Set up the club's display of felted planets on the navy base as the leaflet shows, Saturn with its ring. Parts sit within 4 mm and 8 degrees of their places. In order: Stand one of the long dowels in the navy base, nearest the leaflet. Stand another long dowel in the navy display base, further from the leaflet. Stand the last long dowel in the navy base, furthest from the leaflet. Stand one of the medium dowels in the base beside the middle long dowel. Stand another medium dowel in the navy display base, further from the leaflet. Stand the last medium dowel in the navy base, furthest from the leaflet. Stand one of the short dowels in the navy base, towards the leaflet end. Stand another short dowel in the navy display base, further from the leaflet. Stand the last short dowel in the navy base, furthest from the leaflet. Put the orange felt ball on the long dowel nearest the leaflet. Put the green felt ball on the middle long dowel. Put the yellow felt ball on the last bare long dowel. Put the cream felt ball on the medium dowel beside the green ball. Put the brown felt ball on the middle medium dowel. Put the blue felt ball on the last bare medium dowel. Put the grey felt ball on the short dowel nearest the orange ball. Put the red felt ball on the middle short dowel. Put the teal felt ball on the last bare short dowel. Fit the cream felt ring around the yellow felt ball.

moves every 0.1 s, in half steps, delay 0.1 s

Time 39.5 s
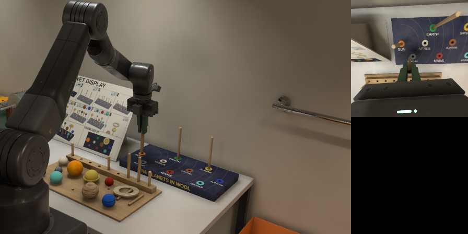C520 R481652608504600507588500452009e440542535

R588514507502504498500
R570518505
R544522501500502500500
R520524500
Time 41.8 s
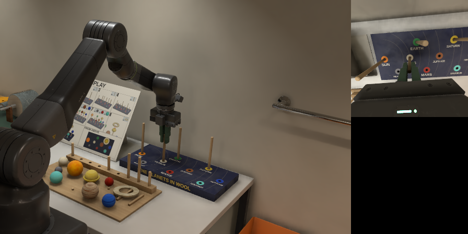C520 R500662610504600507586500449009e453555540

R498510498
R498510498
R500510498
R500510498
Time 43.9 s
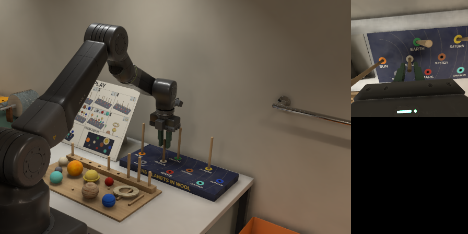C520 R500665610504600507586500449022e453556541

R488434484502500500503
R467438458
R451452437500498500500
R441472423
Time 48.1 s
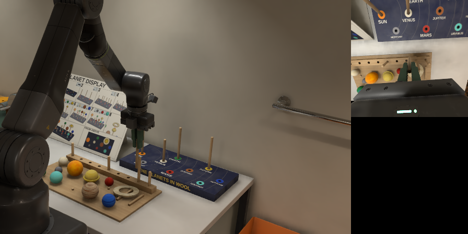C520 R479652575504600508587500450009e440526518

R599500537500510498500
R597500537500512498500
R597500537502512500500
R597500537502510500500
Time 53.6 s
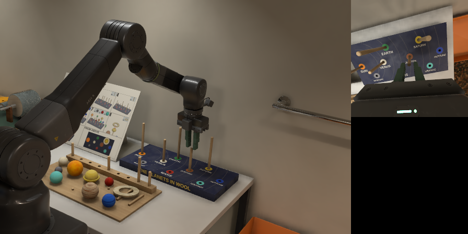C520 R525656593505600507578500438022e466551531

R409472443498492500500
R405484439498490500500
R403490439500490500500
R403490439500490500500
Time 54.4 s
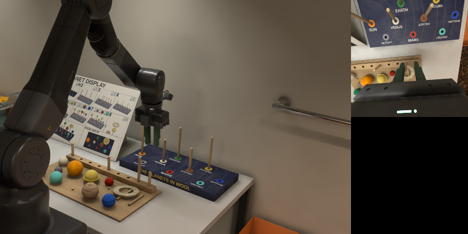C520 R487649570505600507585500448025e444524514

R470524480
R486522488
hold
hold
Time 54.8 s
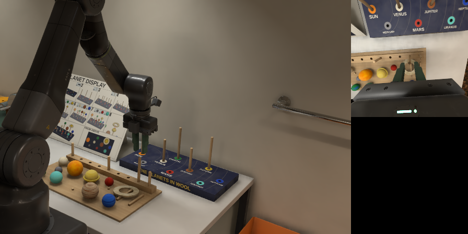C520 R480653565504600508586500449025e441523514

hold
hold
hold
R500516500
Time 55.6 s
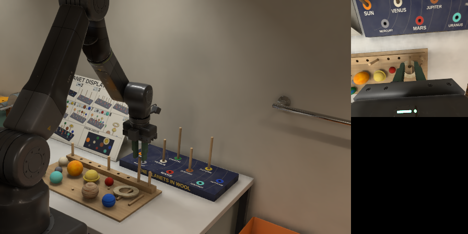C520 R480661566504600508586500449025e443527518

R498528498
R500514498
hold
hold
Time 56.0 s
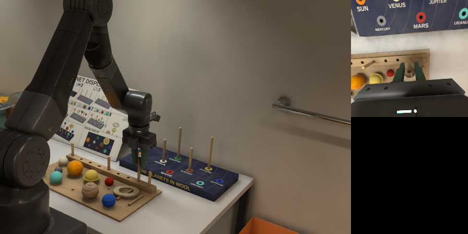C520 R480667565504600508586500449025e445531522

R498498498500500500475
hold
hold
hold
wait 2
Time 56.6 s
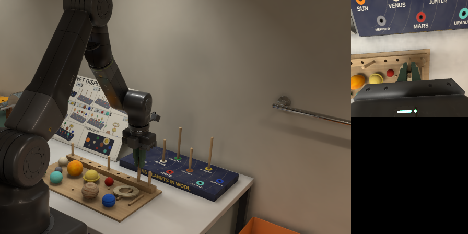C520 R480667565504600507586500449009e445531522

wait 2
R500484498
R500468498
R500446498
R504428500
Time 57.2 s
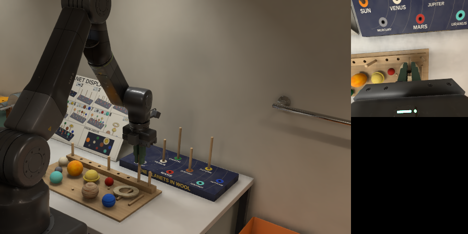C520 R480662565504600508586500449009e444529520

R524414504
R550412505500504500500
R580436511500506500500
R600466515500508500500
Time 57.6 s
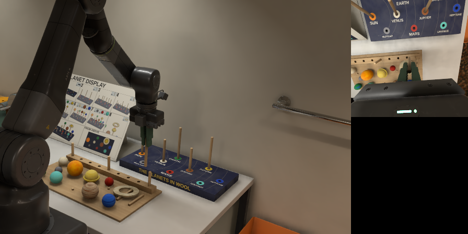C520 R487645567504600508585500447009e443522511

R610494516500508500500
R612506514500508498500
R610514514500510498500
R610518514500510498500
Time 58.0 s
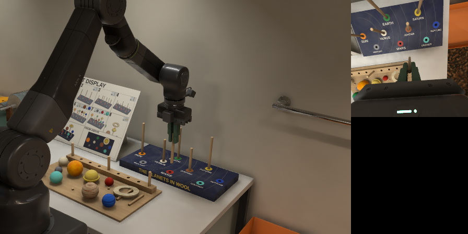C520 R511644570505600507582500443009e454528514

R610522516500508500500
R608524516500508500500
R604528514500508498500
R598530515502506498500
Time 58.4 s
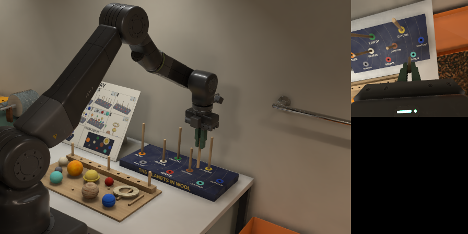C520 R534649574505600506578500437009e468540519

R584532513502504498500
R566532509
R540530505
R522524502
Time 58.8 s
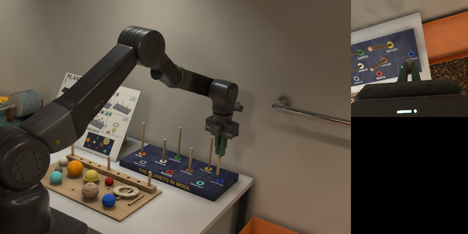C520 R552657577505600507576500435009e481557524

R506512500
R500504500
hold
R498498500500502500500
hold
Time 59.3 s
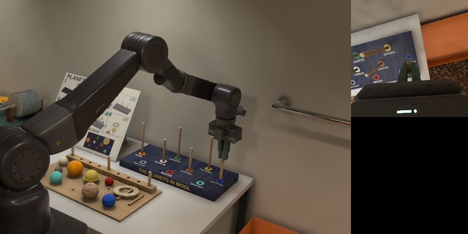C520 R553659577506600507576500435009e482559524

hold
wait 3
R496496500
hold
hold
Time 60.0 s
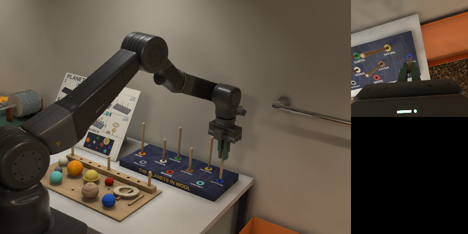C520 R553659577506600507576500435009e482559524

hold
R498500498
R498506498
R498510498
R498510500
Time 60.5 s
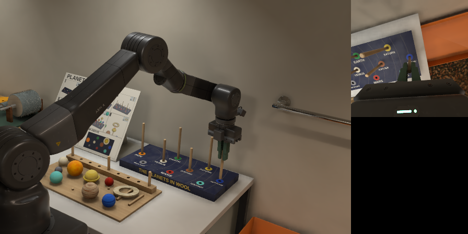C520 R553660577506600507576500435009e482559524

R498508500
R498510500
R498510498
R498510498
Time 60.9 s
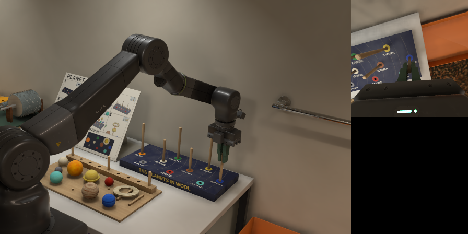C520 R553663577506600507576500435009e483561525

R498510498
R498510498
R498510500
R498510500
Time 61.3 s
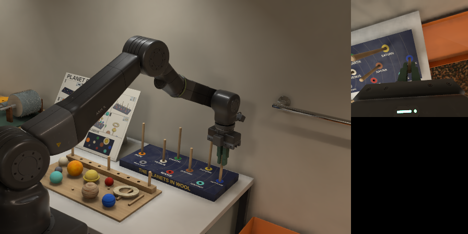C520 R553665577506600507576500435009e483562525

R498510500
R498508498
R498504498
hold
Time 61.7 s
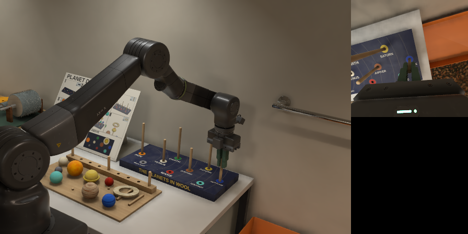C520 R553667577506600507576500435009e484563526

hold
R498498500500500500513
hold
hold
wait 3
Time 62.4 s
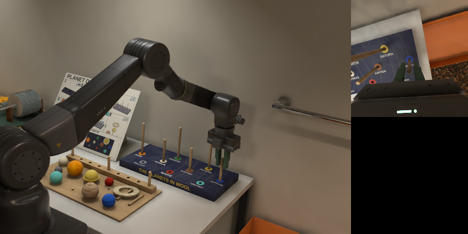C520 R553667577506600507576500435022e484563526

R498492498
R498478498
R496456498
R492436500
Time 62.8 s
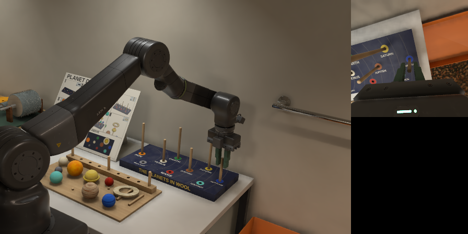C520 R553666577506600507576500435022e483562526

R468436506500498500503
R428454515
R396476522500496500500
R384488524500494500500
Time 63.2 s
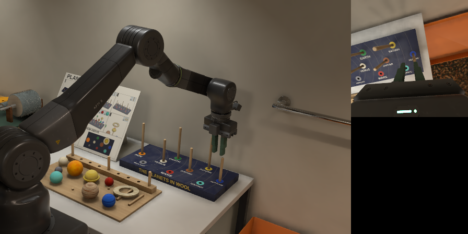C520 R546654579505600507576500435023e477553524

R384496524500492500500
R386500524500490500500
R386502524500490500500
R386502524500490500500
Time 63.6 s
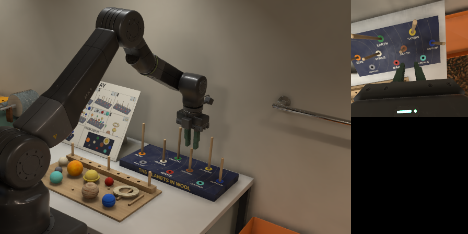C520 R519653585506600507581500441025e460541526

R386502524500490500500
R386502522500488502500
R386502522500488502500
R386504524500488500500
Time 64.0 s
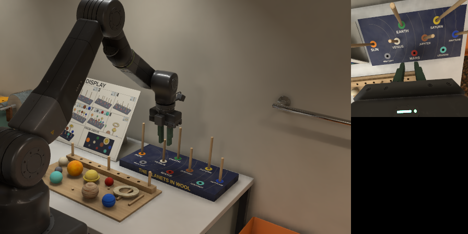C520 R494654590505600508585500447025e447536527

R386504524500488500500
R386504522500488502500
R386502522500488502500
R386502524500488500500
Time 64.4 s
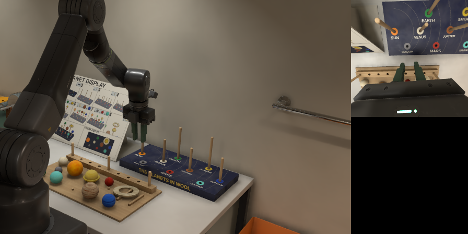C520 R470655595504600508589500455025e434534529

R388502524500490500500
R388504522500490502500
R388504522500490502500
R388504524500490500500
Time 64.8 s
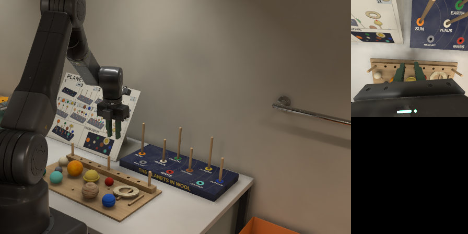C520 R446656600504600508593500462025e422534531

R388506524500492500500
R390510522502494502500
R402516517502496502500
R418518515
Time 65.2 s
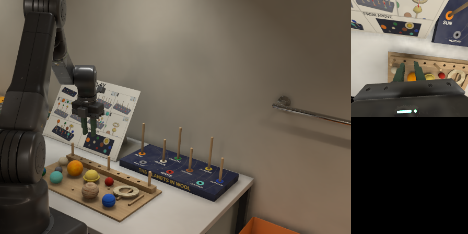C520 R425658604503600508594500467025e412536533

R440520511
R464522507
R484518502
hold
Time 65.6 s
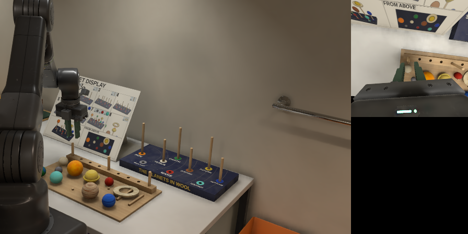C520 R411663607503600508595500467025e404541536

hold
R500498496
hold
hold
hold
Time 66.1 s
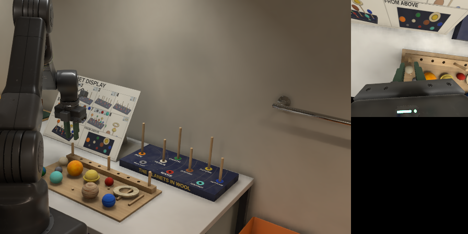C520 R411664607503600508595500467025e404541536

R504498498
hold
hold
hold
R500514496
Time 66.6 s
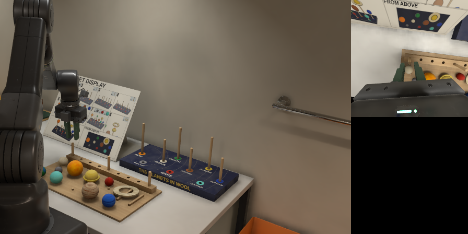C520 R411664607503600508595500467025e404541536

R500532496
R500548496
R500550498
R500542498
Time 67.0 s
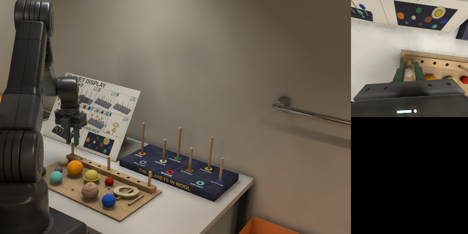C520 R411671607503600508595500467025e404544539

R502526498
R502512498
hold
hold
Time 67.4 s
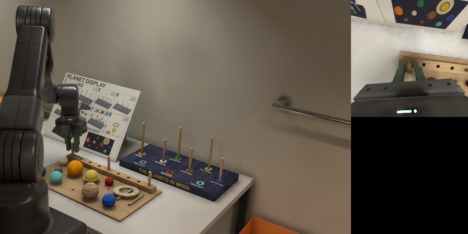C520 R411677607503600508595500467025e403548542

R500498496500500500475
hold
hold
hold
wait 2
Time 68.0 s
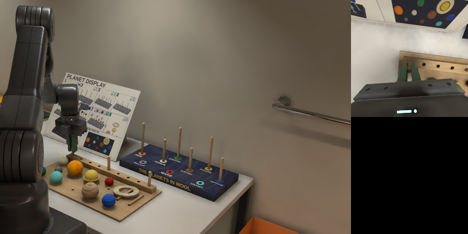C520 R411677607503600508595500467009e403548542

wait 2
R500484498
R500466498
R504444498
R514434498
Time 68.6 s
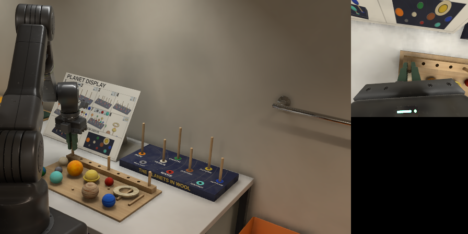C520 R411673607503600508595500467009e403546540

R550442495500502500500
R588462493500504500500
R610482492500508500500
R614494492500510500500
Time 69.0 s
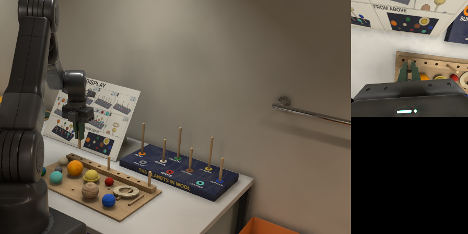C520 R421662607503600508594500466009e410540536

R616500492500510500500
R616500490500510498500
R616500490500510498500
R614500490500510500500
